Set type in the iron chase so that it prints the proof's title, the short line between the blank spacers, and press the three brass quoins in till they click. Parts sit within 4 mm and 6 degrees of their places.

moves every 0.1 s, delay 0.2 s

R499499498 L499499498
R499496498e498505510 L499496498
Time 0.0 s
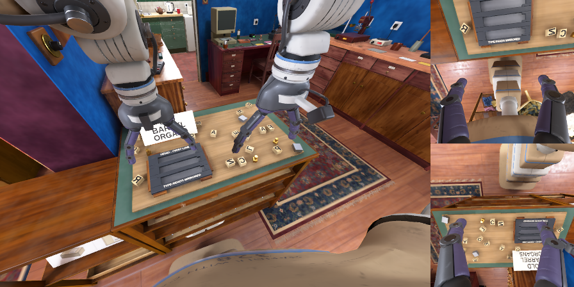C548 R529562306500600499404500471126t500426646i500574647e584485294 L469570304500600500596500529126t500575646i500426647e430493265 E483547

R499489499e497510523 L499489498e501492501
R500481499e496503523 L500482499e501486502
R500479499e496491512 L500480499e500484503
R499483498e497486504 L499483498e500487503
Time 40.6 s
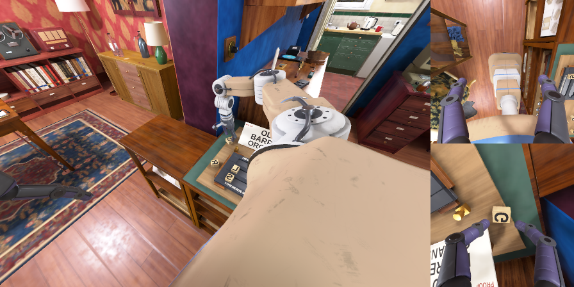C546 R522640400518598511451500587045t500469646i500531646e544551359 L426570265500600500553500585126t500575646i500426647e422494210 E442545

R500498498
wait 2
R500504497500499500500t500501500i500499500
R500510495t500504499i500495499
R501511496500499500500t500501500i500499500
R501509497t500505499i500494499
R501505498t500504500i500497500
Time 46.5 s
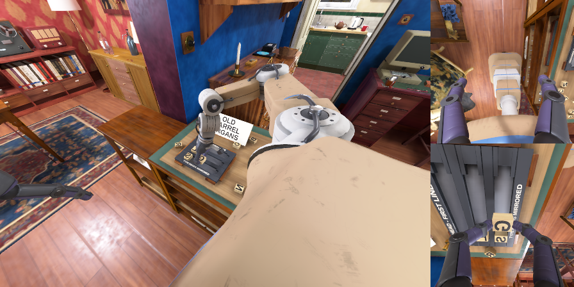C546 R485634355483598511446500416031t500477645i500524646e546547360 L426570265500600499553500585126t500575646i500426647e423495210 E442545

hold
R499504500
R498510501 L501499498
R499512500
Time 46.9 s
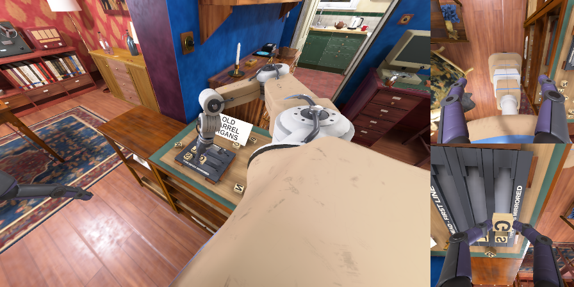C546 R485634355482598511446500416031t500477645i500524646e546547360 L426569265500600500553500585126t500575646i500426647e422494210 E442545

R500511499
R501511499
R500510499
R500508498
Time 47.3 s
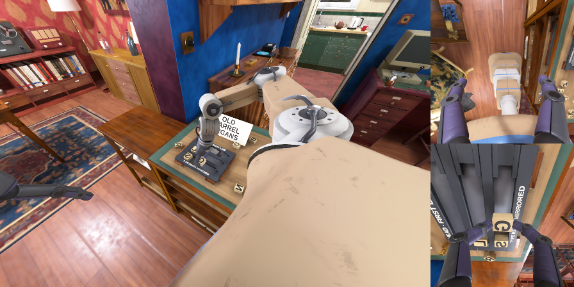C546 R485639356483598511446500416031t500477645i500524646e544549360 L426570265500600500553500585126t500575646i500426647e422494210 E442545

R500505498
hold
hold
R500500499t500509498i500486496
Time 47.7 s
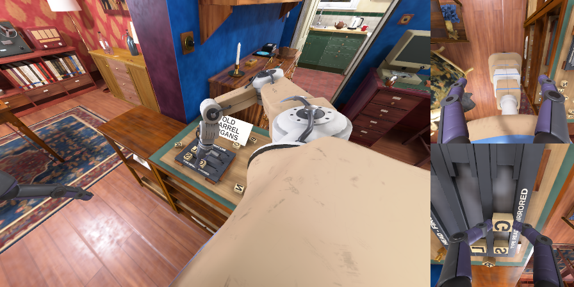C546 R485643356483598511446500416031t500477645i500524646e544551360 L426569265500600500553500585126t500575646i500426647e422494210 E442545

Rt500503499i500495499
Rt500499500i500501500
Rt500497500i500503500
Rt500497500i500503500
R501498499
R501493498
R501487498500499500500t500496500i500504500
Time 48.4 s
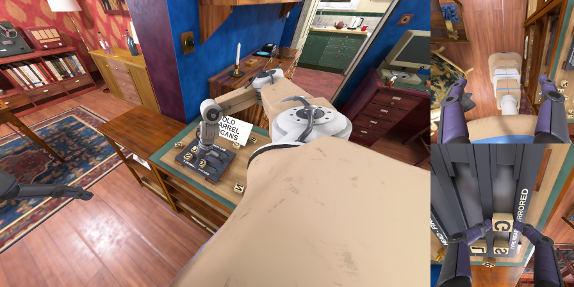C546 R485644356482598511446500416035t500474645i500526645e544551360 L426570265500600500553500585126t500575646i500426647e422495210 E442545

R505480495501494501500
R510476492501489501500i500503501
R518481488501482502500t500498501
R524489484501474503500
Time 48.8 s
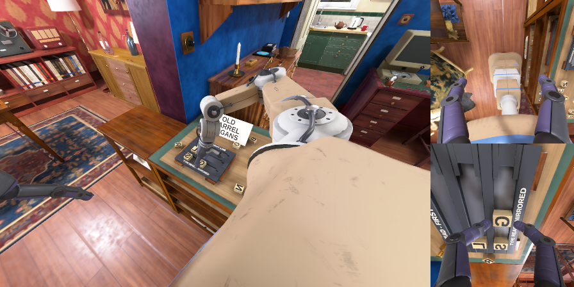C546 R485639355482598511449500414042t500470645i500529646e546549360 L426570265500600500553500585126t500575646i500426647e422494210 E442545

R533496479501465504500
R538498475501459505500
R542499473500454505500
R544499471499451506500
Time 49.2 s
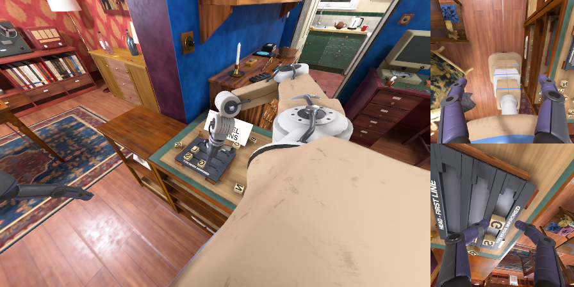C546 R495635349475597505482500402046t500468646i500531647e561546356 L426569265500600500553500585126t500575646i500426647e422494210 E442545

R542499472497452506500e534490478
R541499473497452505500e524494482
R537499476497457504500
R531500479497464503500
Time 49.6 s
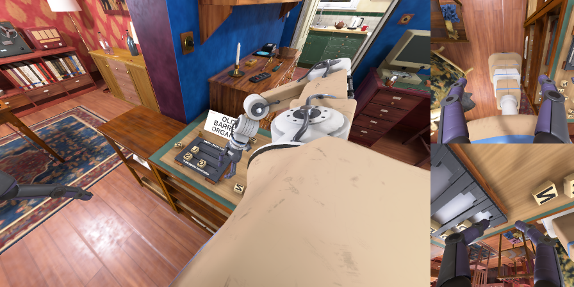C546 R512634338470594485546500411046t500468646i500531647e580540346 L426569265500600500553500585126t500575646i500426647e422494210 E442545

R523506484497473502500
R517511488498480501500
R510512493499488500500
R505510496
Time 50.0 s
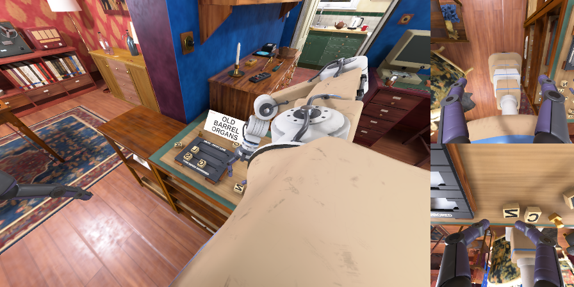C546 R526636328479591465586501449046t500468646i500531647e583539343 L426569265500600500553500585126t500575646i500426647e422494210 E442545

R502506498500499500500
hold
hold
hold
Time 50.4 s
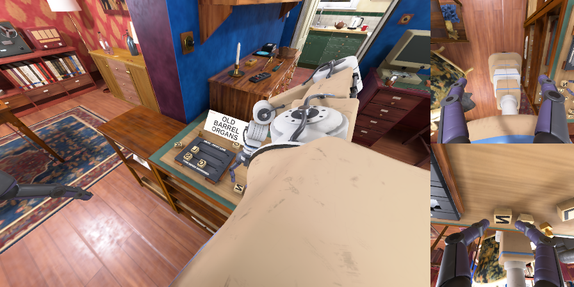C546 R528640327482591463590500456046t500468646i500531647e581540345 L426569265500600500553500585126t500575646i500426647e422494210 E442545

R500504498500499500500t500503499i500496499
R499510497500498500500t500507498i500490498
R499512497t500503499i500496499
R500510498t500507499i500491498
R501506499t500503501i500502501
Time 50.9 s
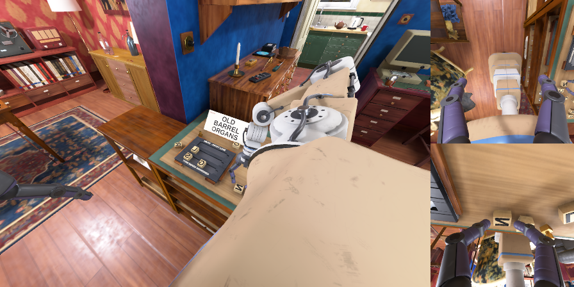C546 R528642327482591463590500457039t500472645i500527646e580540346 L426569265500600500553500585126t500575646i500426647e422494210 E442545

Rt500499501i500500501
R501500499t500504499i500493499
Rt500509497i500484496
Rt500511496i500483494
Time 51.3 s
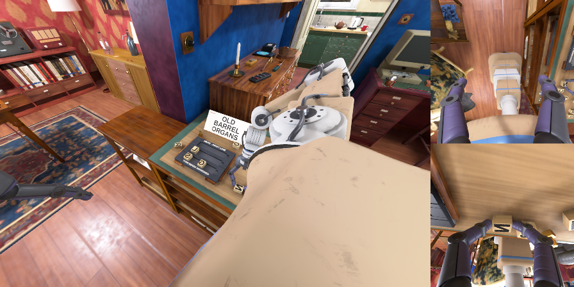C546 R528645327482591463591500458035t500474646i500525646e578542347 L426569265500600500553500585126t500575646i500426647e422494210 E442545

Rt500513496i500482494
R500498498
R500493498
R499486499
R496476502500503500500
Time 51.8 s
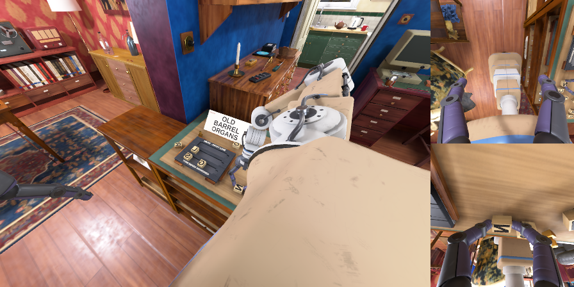C546 R528645326482591463591500458031t500475645i500523646e578542347 L426569265500600500553500585126t500575646i500426647e422494210 E442545

R492470504500508500500
R484473509500515500500
R475482515500523500500
R465491522500532500500
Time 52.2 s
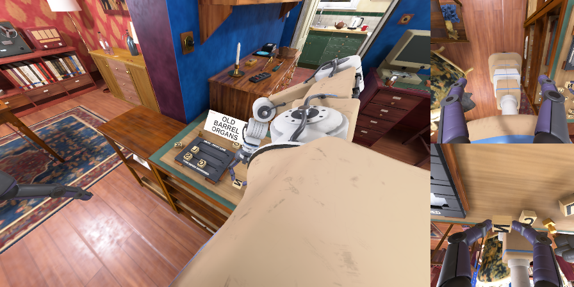C546 R525636328479591465587501450031t500475645i500523646e582539344 L426569265500600500553500585126t500575646i500426647e422494210 E442545

R457496528500540500500
R450498532500547500500
R445498534500551501500
R444498534500552501500
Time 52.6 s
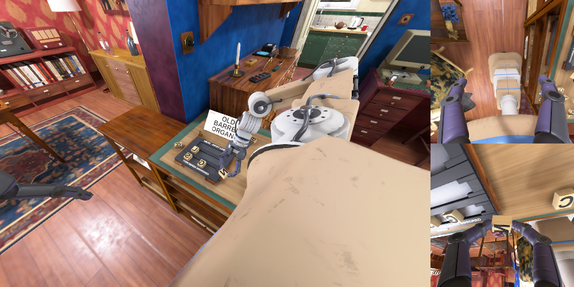C546 R510633339466591478554500416031t500475645i500523646e581539345 L426569265500600500553500585126t500575646i500426647e422494210 E442545

R445498533500551501500
R450498529501545501500e449512522
R457499525501539500500e448509519
R469502518501529500500e454506512
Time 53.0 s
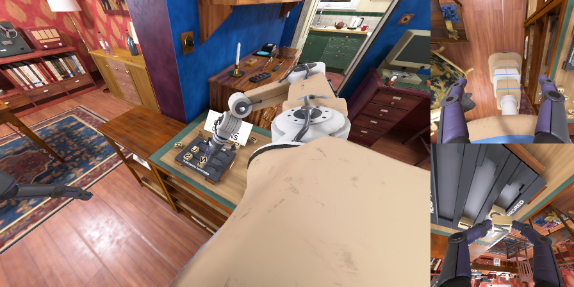C546 R487633354460591505485499401031t500475645i500523646e567545353 L426569265500600500553500585126t500575646i500426647e422494210 E442545

R478507511501521500500
R488508507501513500500
R496507502
R499504500
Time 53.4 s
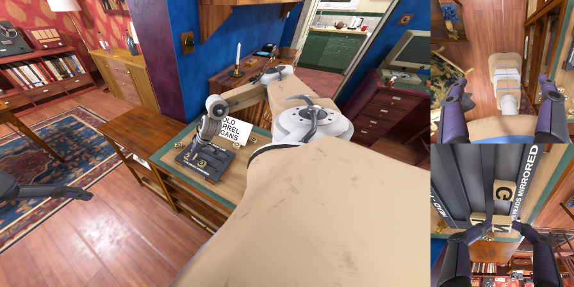C546 R475636362465591521449500414031t500475645i500523646e549548359 L426570265500600500553500585126t500575646i500426647e422495210 E442545

hold
hold
hold
R500503498500501500500
R500509498
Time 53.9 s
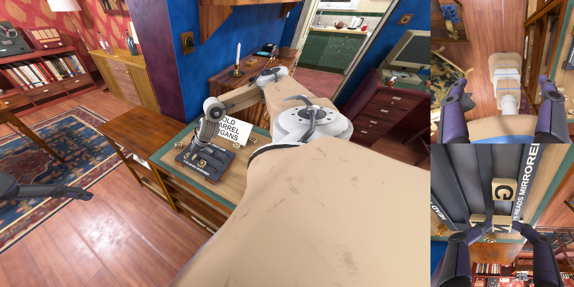C546 R474638363466591522447500415031t500475645i500523646e546549360 L426570265500600500553500585126t500575646i500426647e422494210 E442545

R501511498
R500510499
R500508499
R499504499
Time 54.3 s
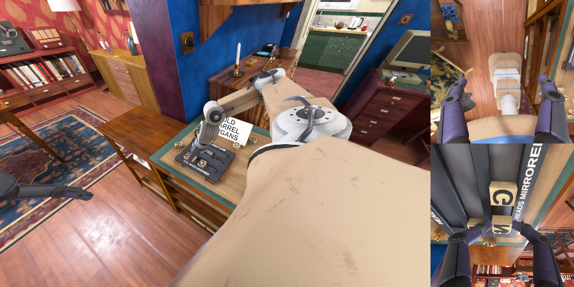C546 R474642362466591522446500416031t500475645i500523646e546551359 L426570265500600500553500585126t500575646i500426647e422495210 E442545

R500502499
hold
hold
hold
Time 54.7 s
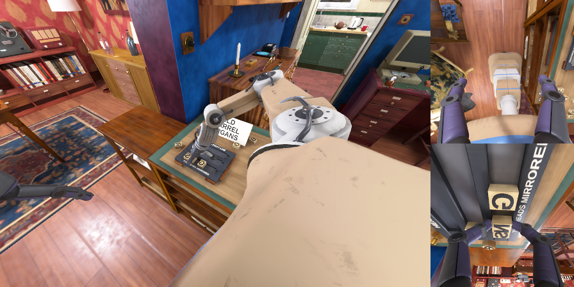C546 R474644363466591522446500416031t500475645i500523645e545552359 L426570265500600500553500585126t500575646i500426647e422495210 E442545

R500500499t500506499i500491498
Rt500500501i500499500
Rt500498500i500502500
Rt500497500i500503500
R500500499
R500498499
R501493499t500498500
R502486499500501500500t500496500i500503500
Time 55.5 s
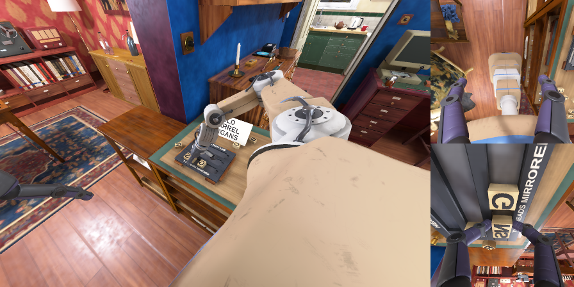C546 R474644363466591522446500416035t500473645i500525645e545552360 L426570265500600500553500585126t500575646i500426647e422495210 E442545

R508477498500503500500t500497500i500504500
R516473499499506499500i500504501
R528478500498510497500t500499501
R538487501497514496500
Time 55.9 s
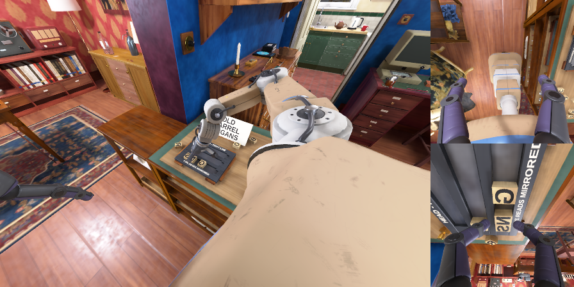C546 R477636363467592523443500418043t500469645i500529646e549549359 L426570265500600500553500585126t500575646i500426647e422494210 E442545

R551493501496519495500i500501500
R560497500495522495500
R568499498494525494500
R572499496493526495500
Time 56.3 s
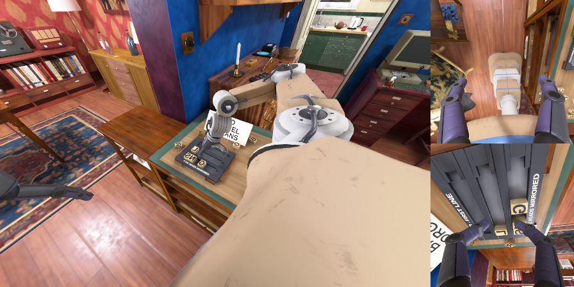C546 R493633363477594525427500431045t500469646i500530646e556546358 L426570265500600500553500585126t500575646i500426647e422495210 E442545

R572498493492527495500
R570499489492526496500e545491472
R569499486492526497500e545492466
R570499482491527498500e545491459
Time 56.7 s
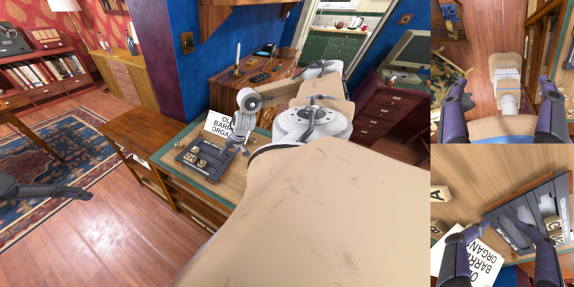C546 R523633361492598520407500463045t500469646i500531646e575542350 L426570265500600500553500585126t500575646i500426647e422495210 E442545

R567498479491526499500e538490457
R566499478491525499500e535488454
R558499478492522500500e527491457
R548501481494519500500
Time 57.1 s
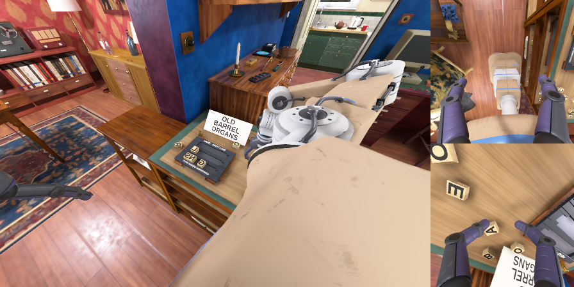C546 R555633353500600508400500504045t500469646i500531646e597536327 L426569265500600500553500585126t500575646i500426647e422494210 E442545

R536508485496514500500
R527514489497510500500
R515515493498506500500
R507511496
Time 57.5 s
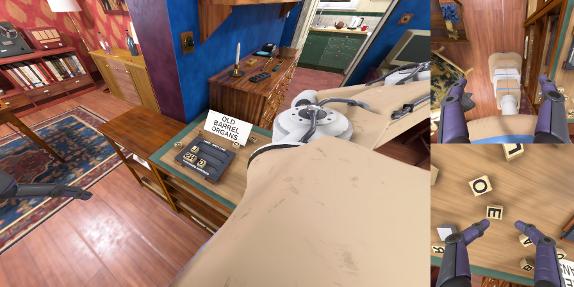C546 R570635347500600502403500525045t500469646i500531646e602534317 L426569265500600500553500585126t500575646i500426647e422494210 E442545

R502505498
R501501499
hold
hold
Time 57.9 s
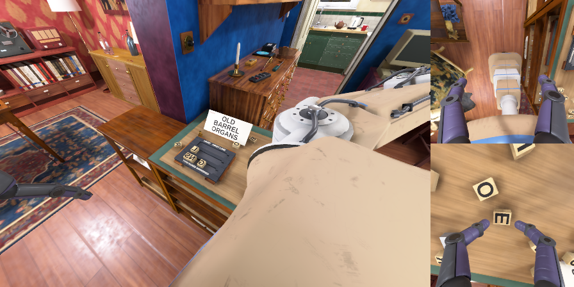C546 R573640345500600500404500528045t500469646i500531646e603536316 L426569265500600500553500585126t500575646i500426647e422494210 E442545

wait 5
R500505498500502500500t500503500i500497500
R500511497500503500500t500507498i500490498
R500512497t500503499i500496499
R500509498t500504500i500496500
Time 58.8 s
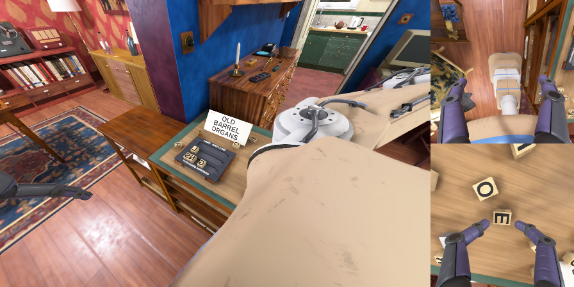C546 R573640346500600500404500529044t500469646i500530646e603536316 L426569265500600500553500585126t500575646i500426647e422494210 E442545

R500505498t500503501i500498501
R500502499t500501500i500498500
Rt500505499i500491498
Rt500510497i500484495
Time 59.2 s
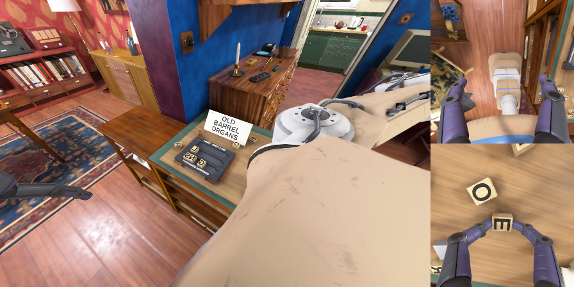C546 R573645345501600500405501531034t500474646i500525646e602538317 L426569265500600500553500585126t500575646i500426647e422494210 E442545

Rt500511496i500483494
Rt500513496i500482494
R500498499t500513496
R500493498e502499496
R500486498e502497495
R496475500500498500500
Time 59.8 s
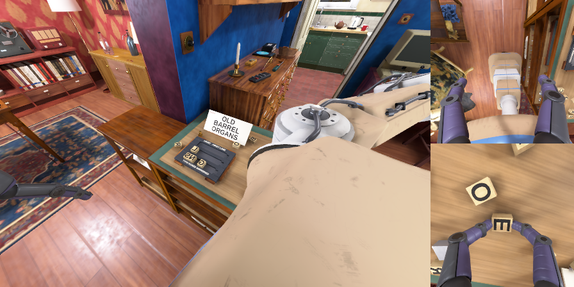C546 R572645345500600500405500531031t500475645i500523646e602539318 L426569265500600500553500585126t500575646i500426647e422494210 E442545

R490468502500496500500
R480471506500492500500
R469481509500487500500
R456490513500482500500
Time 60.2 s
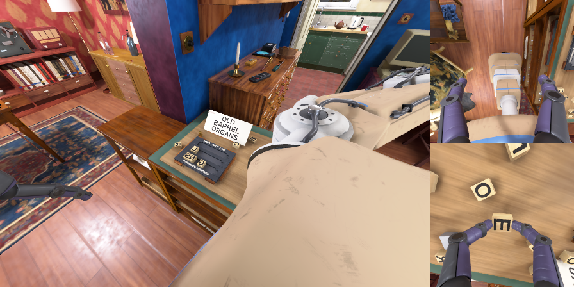C546 R570637346500600500404500528031t500475645i500523646e602535316 L426569265500600500553500585126t500575646i500426647e422494210 E442545

R447496516500478500500e470512548
R439498519500475500500e460515553
R433498521500473500500e451516554
R431498520500472500500
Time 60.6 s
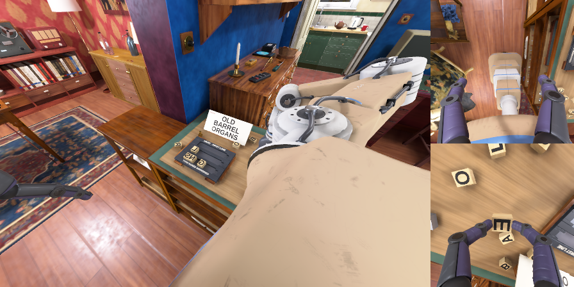C546 R554632351500600500400500504031t500475645i500523646e595536330 L426569265500600500553500585126t500575646i500426647e422495210 E442545

R430498521501472500500
R430498521501472501500
R430498521500472501500
R433498520500472500500
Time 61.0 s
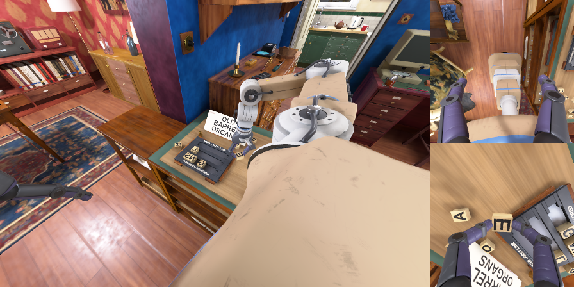C546 R526632361501600500406501466031t500475645i500523646e573542350 L426570265500600500553500585126t500575646i500426647e422495210 E442545

R435498518501473500500e432500515
R441499517501476501500e437491509
R452498516502480501500e446488504
R463503512501484501500e457494499
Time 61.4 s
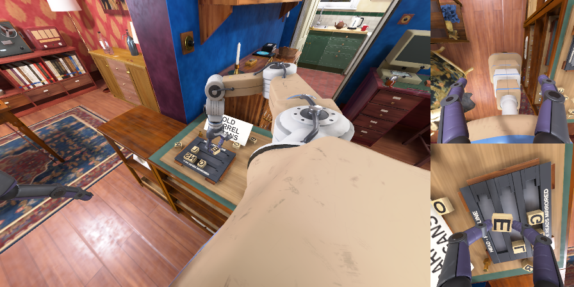C546 R498633369500600499427500432031t500475645i500523646e546545360 L426569265500600500553500585126t500575646i500426647e422494210 E442545

R474508507501489500500
R486511503501494500500
R495509501
R499504500
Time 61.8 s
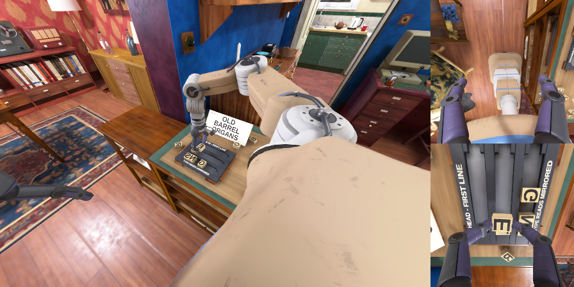C546 R481634375500600500445500416031t500475645i500523646e528542360 L427570265500600500553500585126t500575646i500426647e423494210 E442545

hold
hold
hold
hold
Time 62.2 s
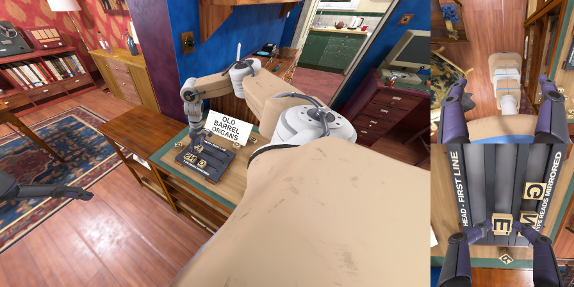C546 R480637376500600500447500415031t500475645i500523646e525544360 L427570265500600500553500585126t500575646i500426647e422494210 E442545

R501498498
hold
R501498498
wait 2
R501503498500499500500
R501509497
R501511498
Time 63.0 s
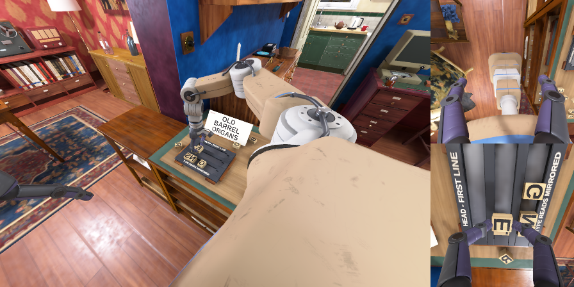C546 R480637376500600500447500415031t500475645i500523646e526544360 L426570265500600500553500585126t500575646i500426647e422494210 E442545

R500510498
R499508499
R498505499
hold
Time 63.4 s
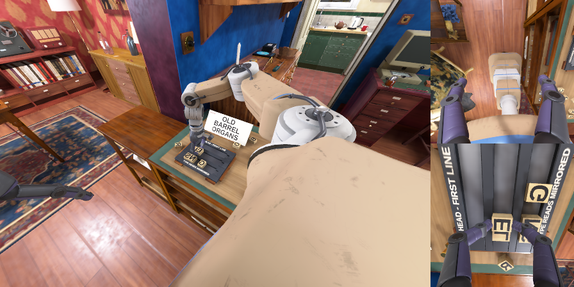C546 R480643375500600500447500415031t500475645i500523646e525546359 L427570265500600500553500585126t500575646i500426647e422494210 E442545

R500499499
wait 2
Rt500509497i500486496
R500500499t500503499i500495499
Rt500499500i500501500
Rt500497500i500503500
R501499498i500503500
R501497498
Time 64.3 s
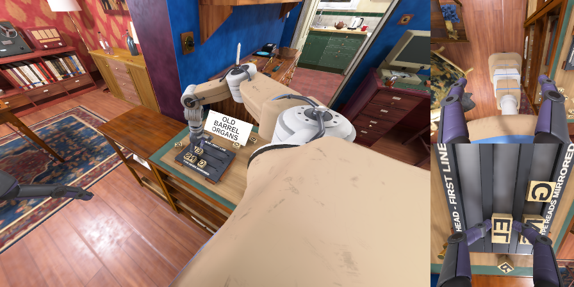C546 R479644376500600500448500415032t500474645i500523646e523547359 L426570265500600500553500585126t500575646i500426647e422494210 E442545

R501492498
R502486498t500498500i500505500
R509478498500502500500i500504500
R517474497500504500500t500498501i500503501
